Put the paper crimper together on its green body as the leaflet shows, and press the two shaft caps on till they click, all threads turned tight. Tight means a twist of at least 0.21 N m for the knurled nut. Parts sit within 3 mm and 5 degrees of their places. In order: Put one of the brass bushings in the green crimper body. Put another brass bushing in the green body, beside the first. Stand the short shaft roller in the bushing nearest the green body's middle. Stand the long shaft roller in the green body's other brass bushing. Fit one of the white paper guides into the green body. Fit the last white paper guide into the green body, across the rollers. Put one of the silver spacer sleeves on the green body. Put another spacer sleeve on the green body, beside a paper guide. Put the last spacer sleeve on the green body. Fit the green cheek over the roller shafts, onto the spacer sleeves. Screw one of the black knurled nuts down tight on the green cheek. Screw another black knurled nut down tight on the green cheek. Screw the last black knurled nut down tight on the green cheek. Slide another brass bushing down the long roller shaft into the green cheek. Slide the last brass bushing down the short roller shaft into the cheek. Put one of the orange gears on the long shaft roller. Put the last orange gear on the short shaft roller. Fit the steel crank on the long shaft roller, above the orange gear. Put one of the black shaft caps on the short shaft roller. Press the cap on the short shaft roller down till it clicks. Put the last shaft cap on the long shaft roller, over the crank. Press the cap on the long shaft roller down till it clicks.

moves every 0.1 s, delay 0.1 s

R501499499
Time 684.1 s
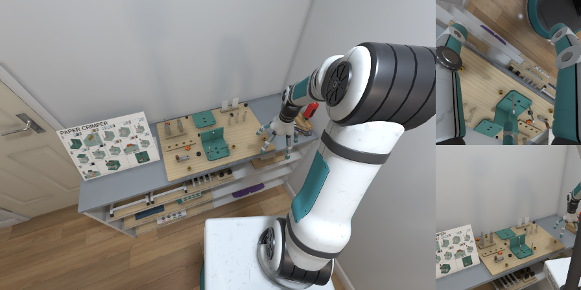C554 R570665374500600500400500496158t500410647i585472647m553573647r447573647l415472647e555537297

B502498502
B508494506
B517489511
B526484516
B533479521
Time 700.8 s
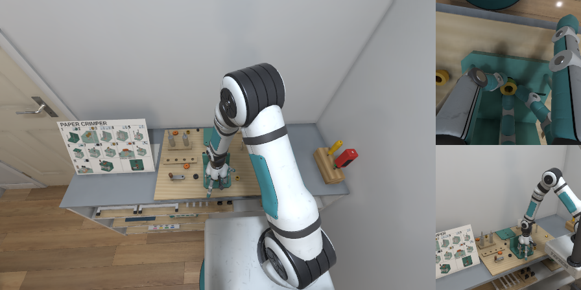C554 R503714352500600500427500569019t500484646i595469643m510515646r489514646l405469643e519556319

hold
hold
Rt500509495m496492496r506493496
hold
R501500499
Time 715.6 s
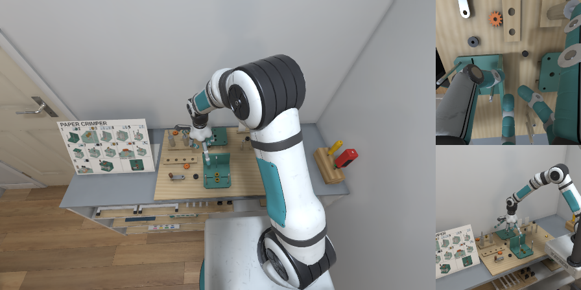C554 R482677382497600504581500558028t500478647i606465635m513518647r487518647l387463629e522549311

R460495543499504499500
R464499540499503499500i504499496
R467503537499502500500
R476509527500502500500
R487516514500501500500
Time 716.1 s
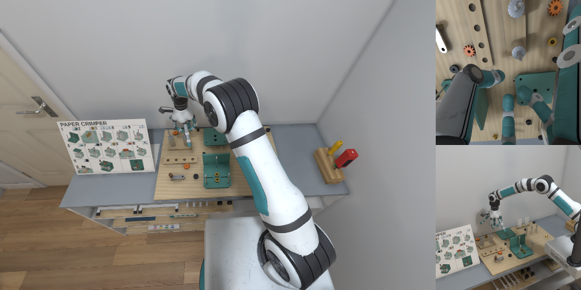C554 R461676405500600500585500553028t500478647i605466636m513518647r487518647l387464629e510570325

R496514505
hold
R501499500
hold
Ri507498493
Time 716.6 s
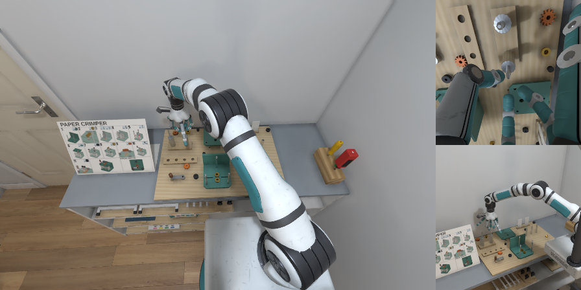C554 R458681409500600500585500552028t500478647i606466636m513518647r487518647l387464629e507578329

R501503499t500501500i505499496m499499500r500499500
R501509498
R501516498
R501521499i504498496
R501522499
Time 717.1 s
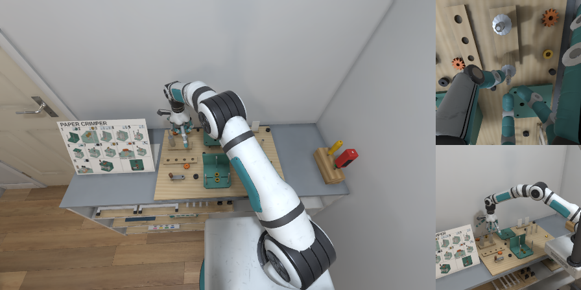C554 R458686409500600500585500552026t500479646i610465632m512517647r487517647l387464629e507580330

R501518499
R501511498
R501503499
hold
hold
Rt500502500m499498500r501499500
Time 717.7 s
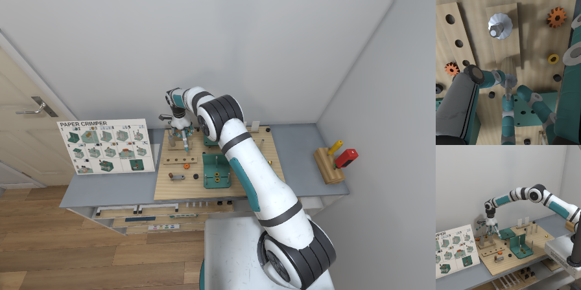C554 R458693409500600500585500552026t500479646i611464631m512517647r487517647l387464629e506585331

Rt500505500m497496500r503496500
Rm497496500
Rt500505500m497495500r503496500
Rt500505500m497495500r503496500
Rt500505500m496495500r503496500
Rt500505500m496495500r503496500
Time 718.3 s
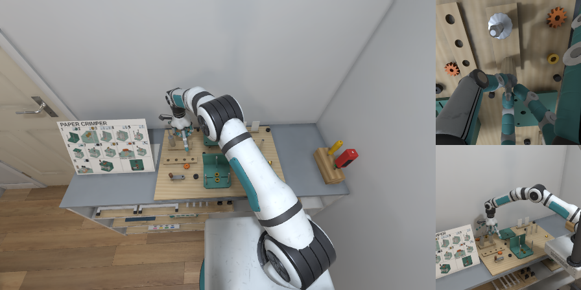C554 R458693409500600500585500552014t500486647i611464631m509512647r491512647l387464629e506585331

Rt500505500m496495499r504495499
Rt500501499m498498498r502498499
Rt500510493i500501500m493491493r506492494l503501502
Rt500518487i497501503m489485488r510486489l506502505
Rt500523484i494502505m487482485r513483486l506502505
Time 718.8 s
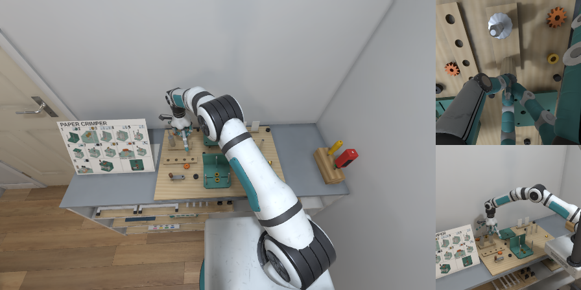C554 R458693409500600500585500552006t500489647i611464631m507508647r493509647l388464630e506585331

Rt500521485i494502505l506502505
Ri494502505m487483486l506502505
Ri494502504l506502504
Ri496501503m487484486l506502504
Ri497501502l506502504
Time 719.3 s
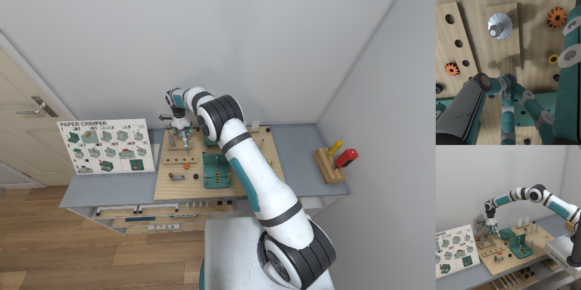C554 R458694409500600500585500552004t500490646i602467638m506507647r493508646l397467637e506585331

Ri497501502l507502504
Ri498501501l507502504
Ri498501501l507502504
R501497499i498501501l506502503
Ri496501502
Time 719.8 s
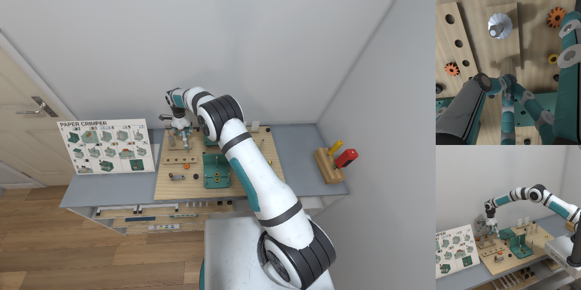C554 R458693409500600500585500552004t500490646i597469641m506508647r493508646l408470644e506584331

hold
Ri496501502r513484486
hold
R501492498i497501501
R501481498
R505467495501502500500i497501501
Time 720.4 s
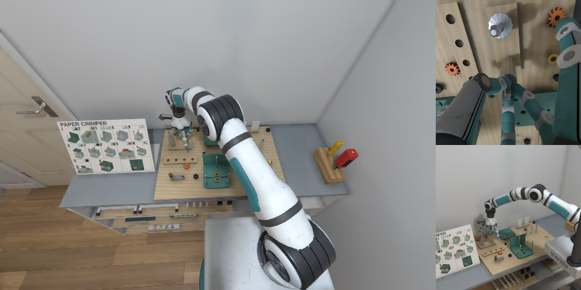C554 R458692409500600500585500552004t500490646i592470644m506508647r493508646l411471645e506584331

R511456489500505500500
R520454478500509500500
R529459469500514500500
R535465462499517500500
R538471459499518500500
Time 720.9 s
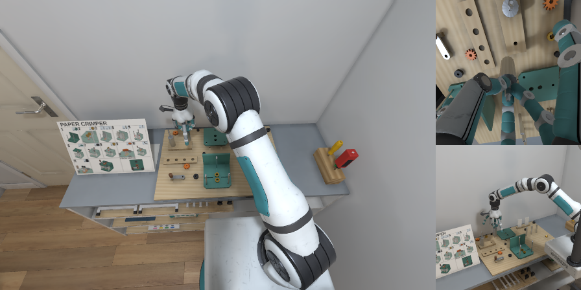C554 R465672401500600501591500541004t500491646i589471645m506508647r493508646l411471645e513564321

R539476457499519500500
R540479456499520500500
R541483455499520500500
R542486455499520499500
R541492456499520499500
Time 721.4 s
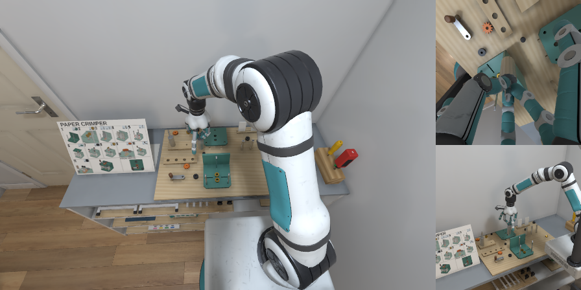C554 R485660378499600500600501506004t500491646i589471645m506508647r493508646l411471645e527542302

R539498457499519500500
R530506467499514500500
R517514482500508499500
R506514494
R502507498499501500500
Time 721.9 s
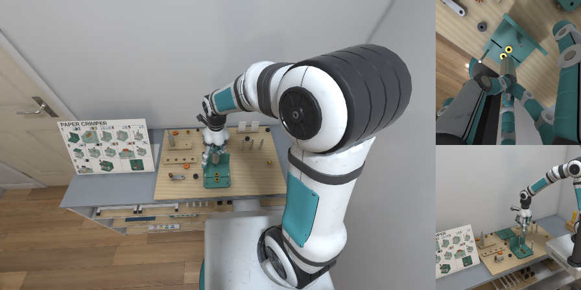C554 R502662360499600501597501478004t500491646i589471645m506508647r493508646l411471645e535534289

hold
R502498499500500500500
hold
hold
hold
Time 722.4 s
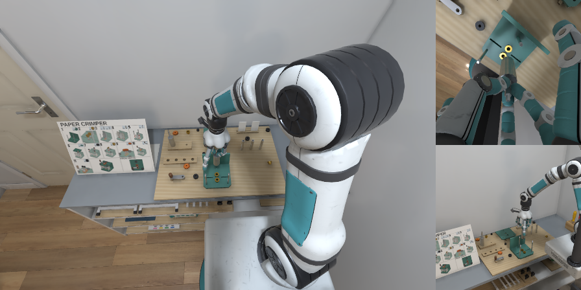C554 R502664360500600500597500477004t500491646i589471645m506508647r493508646l411471645e535534290

R501499499
R501500499
hold
hold
R501500499
R501506499500500499500
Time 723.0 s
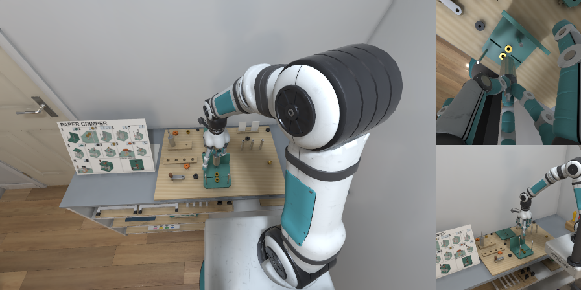C554 R502664360500600500597500477004t500491646i589471645m506508647r493508646l411471645e535535290

R501514499501500498500
R501523500
R501530499
R501533499
R501532499
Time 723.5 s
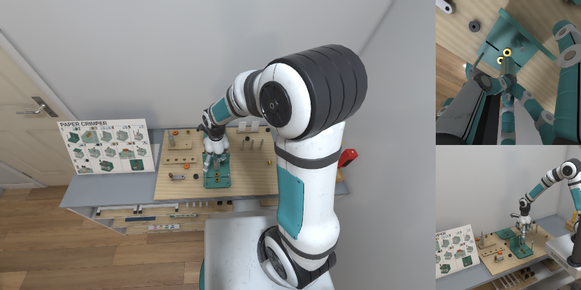C554 R502676360502600500597498477004t500491646i589471645m506508647r493508646l411471645e532538296

R501526499
R501518498
R501508498
R501501499
R501499499
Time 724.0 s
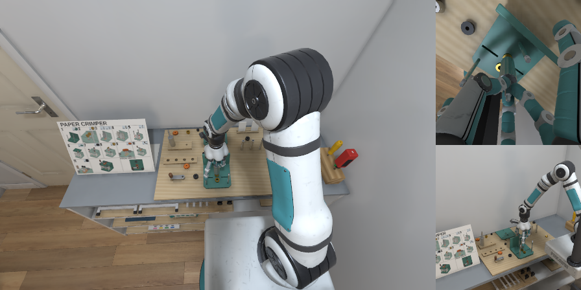C554 R502687359502600500597498477004t500491646i589471645m506508647r493508646l411471645e528542304

hold
hold
R501499499
R502501499499500501500
R502502499
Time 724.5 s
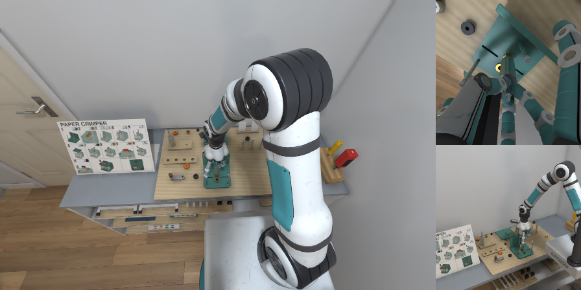C554 R502687360501600500597499477004t500491646i589471645m506508647r493508646l411471645e528543304

R501503500
R501504500
R501504499
R501503499
R501503499
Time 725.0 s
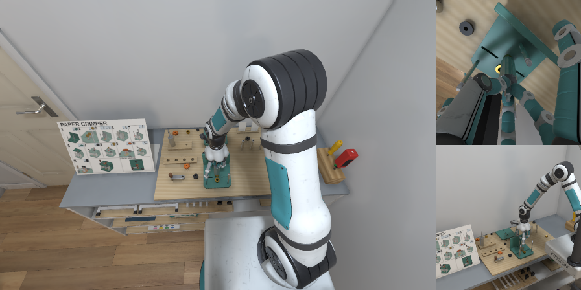C554 R502690360501600500597499477004t500491646i589471645m506508647r493508646l411471645e528544306

R501504499
R501504499
R501504499
R501503499
hold
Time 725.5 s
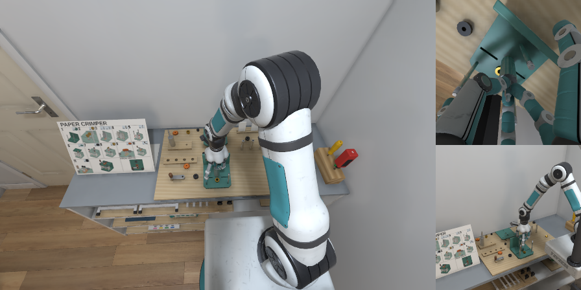C554 R502692360501600499597499477004t500491646i589471645m506508647r493508646l411471645e527545308

hold
R501500499t500515490m490488490r510487489
Rt500505497m496496497r504495497
Rt500499500m500501500r500501500
hold
Rm500501500r500501500
Rt500500499m501501499r500501499
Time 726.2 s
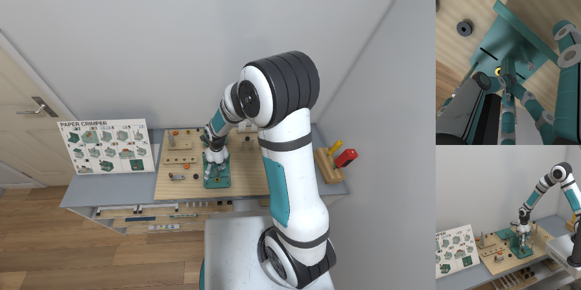C554 R502693360501600500597499477008t500488646i589471645m507509647r492510647l411471645e526545308

Rt500497499m502502499r498502499
Rt500493500i508497496m505506500r496505500l492497496
Rt500492500i513496492m504506500r496505500l485495491
Rt500496501i513496492r498504501l484495490
Ri513496491m501502500l486496490
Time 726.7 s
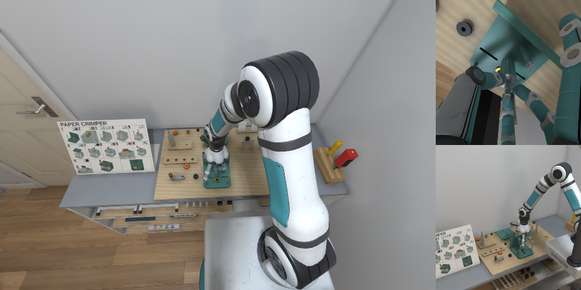C554 R502693360501600500597499477021t500481646i598468640m511514646r489515646l401468640e526546308

Rl491497493
R501497499i507498494l493498494
R501488499i506498495
R500478500
R494468505500498500500
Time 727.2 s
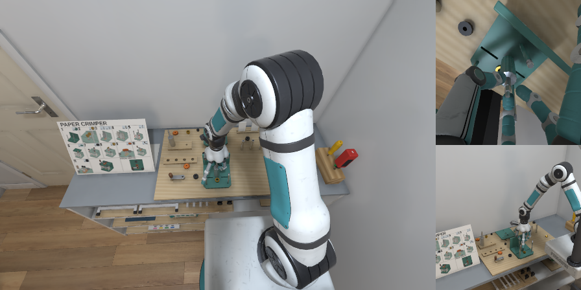C554 R502690360501600500597499477022t500481646i611464630m511515646r489516647l388464630e527545307

R485463511500497500500
R471468522500494500500
R460477530500492500500
R455485534500491500500
R455488534500491501500
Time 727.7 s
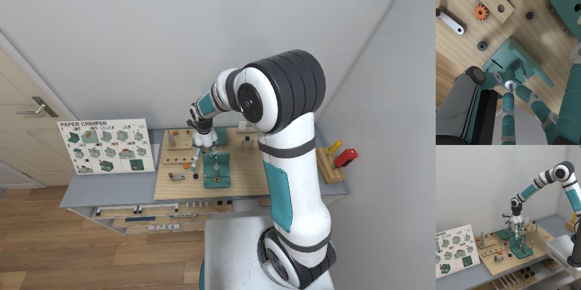C554 R485674373501600500599499489022t500481646i613464629m511515646r489516647l388464629e523545305

R455489534500491501500
R454490534500491501500
R453493534501491501500
R454495534501491501500
R456496533501491501500
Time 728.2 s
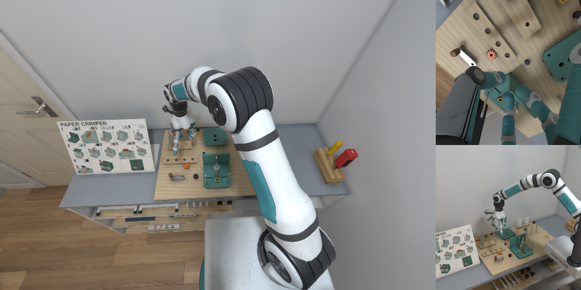C554 R460670392501600500600499506022t500481646i613464629m511515646r489516647l388464629e511560317

R458497532501492501500
R462500528501493501500
R468504524500493501500
R473507521501494501500
R482512513
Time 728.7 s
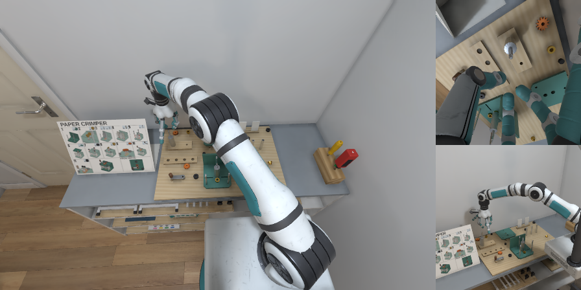C554 R442671405500600499598500518022t500481646i613464629m511515646r489516647l388464629e502579325

R491515506501498501500
R497510502
hold
hold
hold
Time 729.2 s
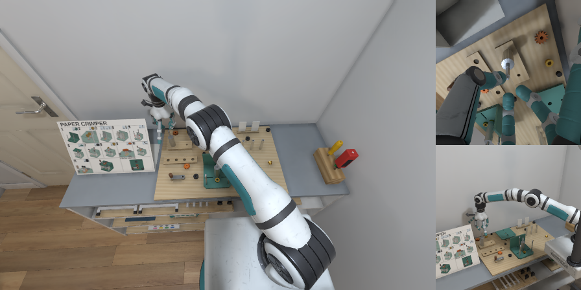C554 R438676409500600500598500521022t500481646i613464629m511515646r489516647l388464629e498590329

hold
R502508498t500498500m501502500r499501499
R502519498
R501528498r499501500
R501530498
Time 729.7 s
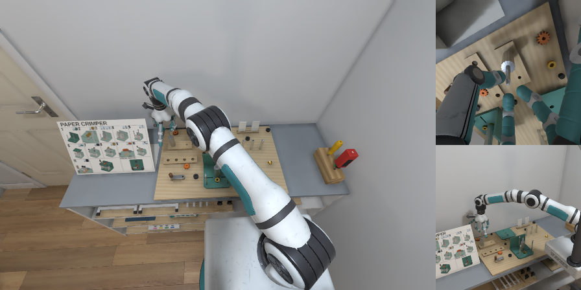C554 R438683408500600500598500521025t500479646i613464629m512517646r488517646l388464629e498593329

R501528498500500500500
R502521499
R501512499
hold
hold
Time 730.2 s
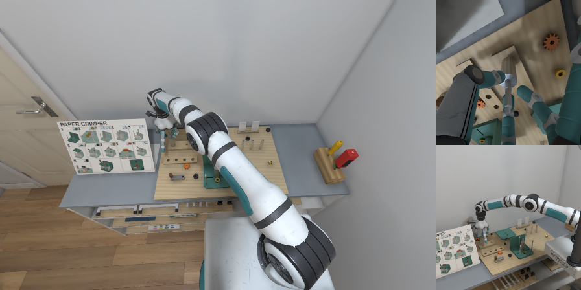C554 R438694408500600500598500521026t500479647i613464629m512517646r488517647l388464629e497599330

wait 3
R502498499
hold
R502498498
hold
hold
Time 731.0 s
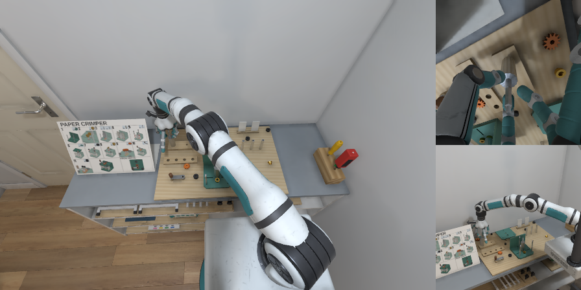C554 R438693408500600500598500521026t500479647i613464629m512517646r488517647l388464629e497598330

Rt500502500m499499500r501498500
Rt500505500m498496500r503496500
Rr503496500
Rt500505500m497496500r503496500
Rt500505500m497496500r503496500
Rt500505500m497496500r503495500
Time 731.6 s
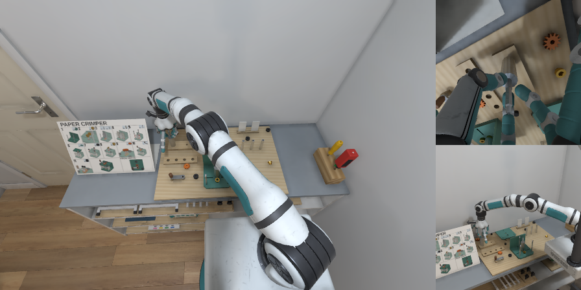C554 R438693408500600500598500521017t500484647i613464629m510514646r490513647l388464629e497598330

Rt500505500m497496500r503495500
Rt500505500m497496500r504495500
Rt500500499m497496500r501499499
Rt500505496m497496497r504495496
Rt500515491i495501504m492490492r509489491l503501503
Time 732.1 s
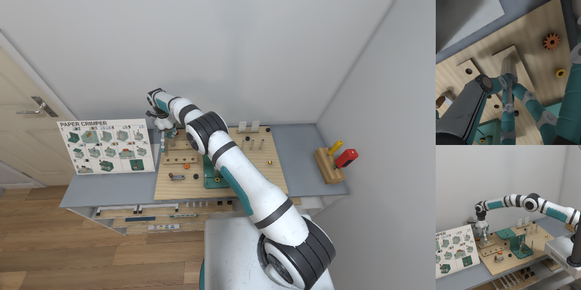C554 R438693408500600500598500521007t500489648i613464629m507510648r493509648l388464629e497598330

Rt500522486i494502505m489486488r512484488l505502505
R501498499t500517490i494502505m491489491r509487491l506502505
Ri494502505l506502505
Ri494502505m492488491r509487490l506502505
Ri494502504l506502504
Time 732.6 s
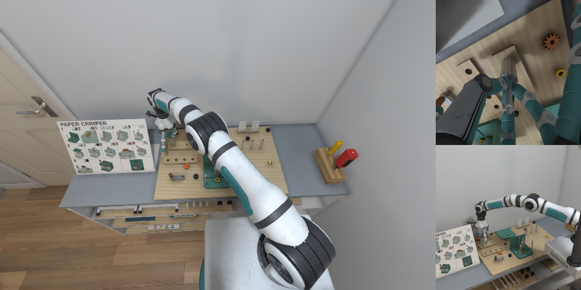C554 R438693408500600500598500521005t500491646i606466635m506509647r494508647l394466635e497598330

Ri494502504l506502504
R501496499i494502504l507502504
R501487499i493502504l507502504
R503476497t500516489i493502504m491488490l507502504
R512469489t500517489i493502504r509486490l507502504
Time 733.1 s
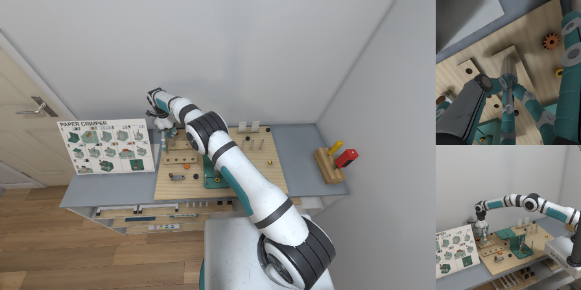C554 R438692408500600500598500521005t500490646i597469641m507509646r494508647l403469641e497597330

R522465481t500519488i495502503m490486489r510485489l506502503
R529467474t500521486m489485488r512483487
R534473470t500522485m488484487r512482486
R537478467
R541478464
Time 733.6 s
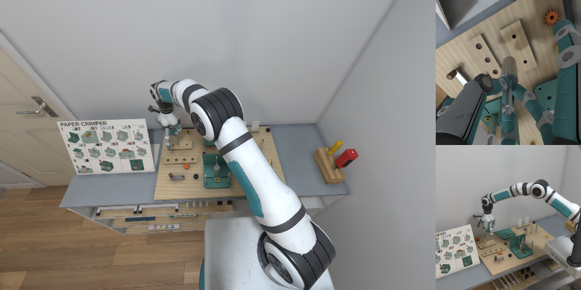C554 R449676398499600501598500521004t500491646i590471645m507509646r494508647l411471645e505571322

R544478461
R546479459
R546481459
R546482460
R547483460
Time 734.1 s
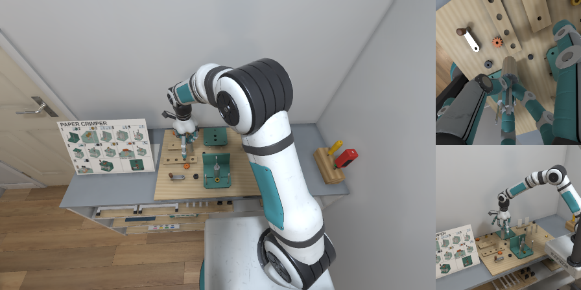C554 R472666378499600501598501521004t500491646i590471645m507509646r494508647l411471645e519547306

R547485459
R546488459
R545493460
R539500466
R524509479
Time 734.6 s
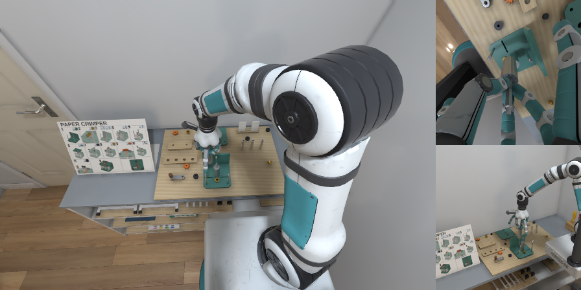C554 R496660356499600501598501521004t500491646i590471645m507509646r494508647l411471645e535533286

R511513491
R504508497
R502502499
hold
hold
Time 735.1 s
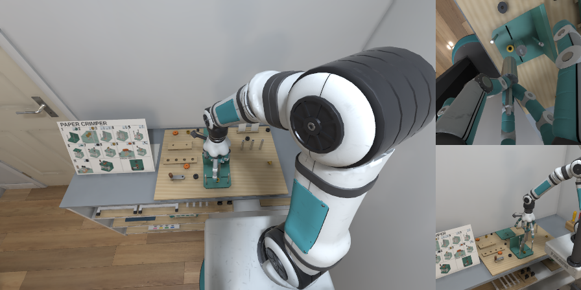C554 R503664350500600500598500521004t500491646i590471645m507509646r494508647l411471645e537532283

R501506500499500500500
R501515500498500500500
R501524500498500500500
R501530500
R501533499
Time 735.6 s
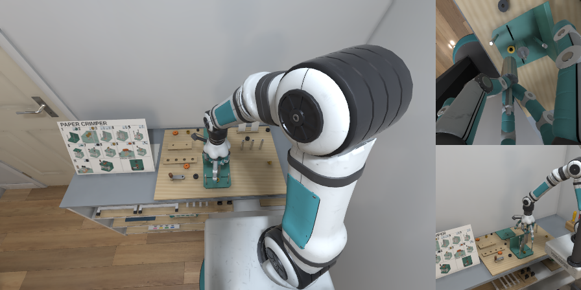C554 R503670350500600498598501521004t500491646i590471645m507509646r494508647l411471645e535534289

R501532499
R501526500
R501518502
R501509501
hold
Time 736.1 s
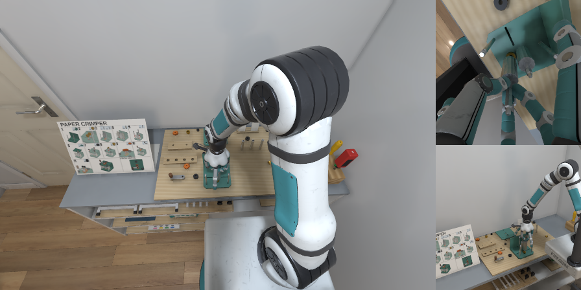C554 R503686351500600497598500521004t500491646i590471645m507509646r494508647l411471645e529540300

hold
hold
hold
R501501500
R502503500
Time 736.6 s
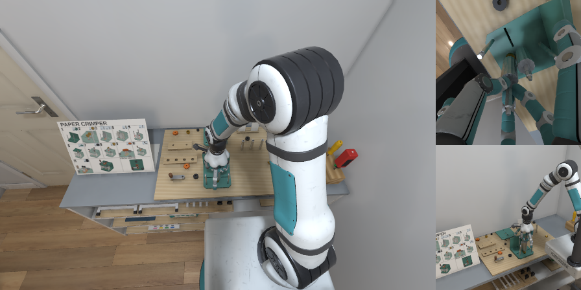C554 R503687351500600498598501521004t500491646i590471645m507509646r494508647l411471645e529540301

R502504499
R501504499
R501504499
R501504499
R501504499
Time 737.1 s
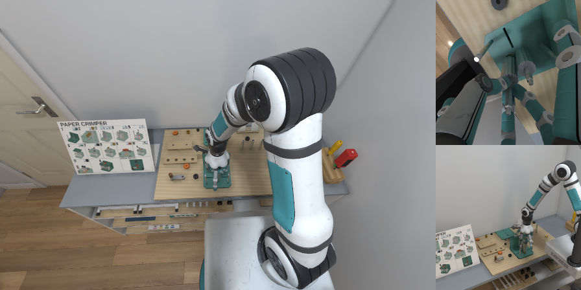C554 R503690351500600498598501521004t500491646i590471645m507509646r494508647l411471645e528542302

R501504499
R501504499
R501504499
hold
R501500499
